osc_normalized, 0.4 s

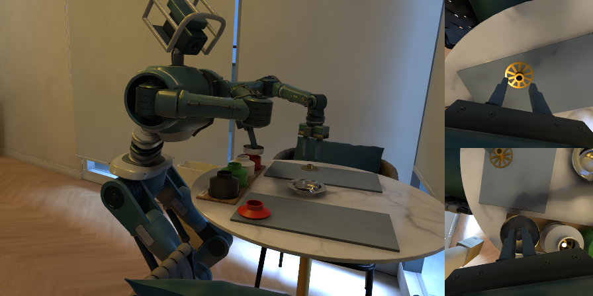R 285 152 854, 30 12 -95, 35 -94 0, 13. L 499 244 816, 0 0 -100, 87 -50 0, 44. Base. Camera 556 -1164 1159, -28 93 -24, 95 30 4

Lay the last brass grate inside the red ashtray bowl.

[-0.068, -0.022, -0.111, 0.000, 0.000, 0.000, 0.84, 0.003, 0.001, -0.215, 0.000, 0.001, -0.006, 0.21, 0.000, 0.000, 0.000]
